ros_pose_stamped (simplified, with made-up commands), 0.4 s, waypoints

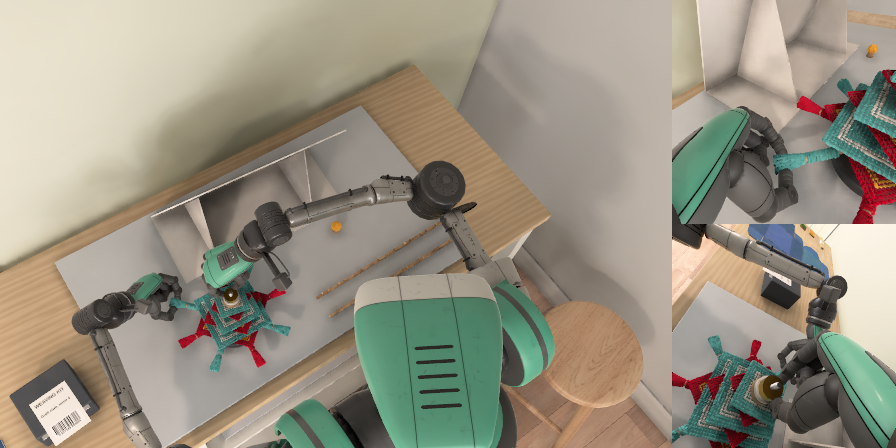R 458 164 978, 1 -2 -100, 22 98 -1, 7, tips 12 29 123, 16 58 125, 6 44 68, -10 40 60, -21 40 54. L 542 245 842, -37 -43 -82, -77 64 1, 5, tips 16 -30 107, 19 -57 109, 6 -45 63, -10 -43 55, -22 -42 51. Base. Camera -45 374 2261, 35 -33 -88, -57 -82 8
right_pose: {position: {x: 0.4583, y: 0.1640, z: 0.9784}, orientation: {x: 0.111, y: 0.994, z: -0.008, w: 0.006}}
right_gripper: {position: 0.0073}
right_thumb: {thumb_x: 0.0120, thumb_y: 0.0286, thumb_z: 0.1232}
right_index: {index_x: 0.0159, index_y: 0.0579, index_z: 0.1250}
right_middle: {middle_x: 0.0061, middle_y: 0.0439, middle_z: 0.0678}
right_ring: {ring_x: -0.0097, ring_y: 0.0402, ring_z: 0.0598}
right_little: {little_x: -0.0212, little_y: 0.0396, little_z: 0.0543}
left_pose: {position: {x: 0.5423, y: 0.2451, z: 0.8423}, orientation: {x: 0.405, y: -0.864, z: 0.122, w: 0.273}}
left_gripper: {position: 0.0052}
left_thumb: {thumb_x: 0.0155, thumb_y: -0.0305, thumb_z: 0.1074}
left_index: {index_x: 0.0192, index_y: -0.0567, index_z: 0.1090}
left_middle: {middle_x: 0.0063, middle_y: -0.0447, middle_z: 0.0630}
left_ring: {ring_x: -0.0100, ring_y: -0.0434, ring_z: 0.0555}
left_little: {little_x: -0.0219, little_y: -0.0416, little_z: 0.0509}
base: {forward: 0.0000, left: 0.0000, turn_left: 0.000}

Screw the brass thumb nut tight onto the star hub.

right_pose: {position: {x: 0.4557, y: 0.1638, z: 0.9802}, orientation: {x: 0.267, y: 0.964, z: -0.005, w: 0.004}}
right_gripper: {position: 0.0000}
right_thumb: {thumb_x: 0.0179, thumb_y: 0.0492, thumb_z: 0.1175}
right_index: {index_x: 0.0197, index_y: 0.0365, index_z: 0.1162}
right_middle: {middle_x: 0.0061, middle_y: 0.0440, middle_z: 0.0644}
right_ring: {ring_x: -0.0096, ring_y: 0.0412, ring_z: 0.0573}
right_little: {little_x: -0.0212, little_y: 0.0406, little_z: 0.0519}
left_pose: {position: {x: 0.5416, y: 0.2453, z: 0.8426}, orientation: {x: 0.405, y: -0.864, z: 0.122, w: 0.272}}
left_gripper: {position: 0.0000}
left_thumb: {thumb_x: 0.0155, thumb_y: -0.0365, thumb_z: 0.1021}
left_index: {index_x: 0.0215, index_y: -0.0407, index_z: 0.0990}
left_ring: {ring_x: -0.0102, ring_y: -0.0437, ring_z: 0.0553}
left_little: {little_x: -0.0213, little_y: -0.0412, little_z: 0.0512}
base: {forward: 0.0001, left: -0.0001, turn_left: 0.000}
